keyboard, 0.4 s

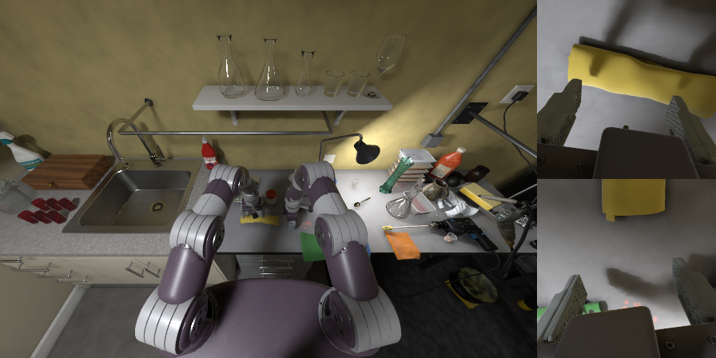R 113 844 466, 0 100 0, -1 0 100, 94. L -79 827 488, 0 100 -1, 100 0 5, 92. Base. Head 0 48. Camera 1694, 0 75 67, 100 0 0

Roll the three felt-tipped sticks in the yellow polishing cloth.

L> d24 f19 w18 q1
